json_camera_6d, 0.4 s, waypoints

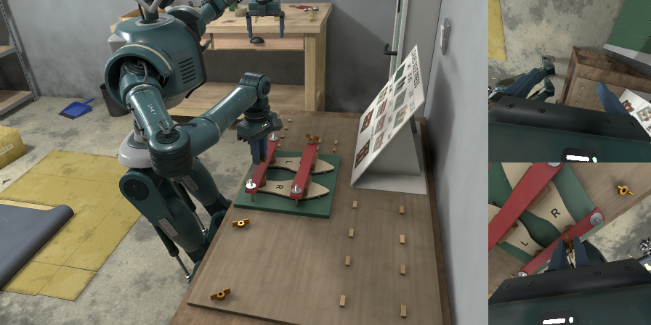R 42 -13 1155, 7 85 52, -69 42 -59, 17. L 83 -484 1602, 8 84 53, 96 8 -27, 110. Base. Camera 730, -8 -85 -53
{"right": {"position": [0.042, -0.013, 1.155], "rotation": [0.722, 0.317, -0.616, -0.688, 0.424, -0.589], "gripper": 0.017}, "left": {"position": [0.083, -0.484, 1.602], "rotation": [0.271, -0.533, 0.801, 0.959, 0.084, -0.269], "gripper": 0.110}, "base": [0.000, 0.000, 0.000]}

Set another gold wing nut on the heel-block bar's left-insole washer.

{"right": {"position": [0.081, -0.090, 1.279], "rotation": [0.532, 0.415, -0.738, -0.844, 0.337, -0.418], "gripper": 0.008}, "left": {"position": [0.083, -0.484, 1.602], "rotation": [0.271, -0.533, 0.802, 0.959, 0.084, -0.269], "gripper": 0.110}, "base": [0.000, 0.000, 0.000]}
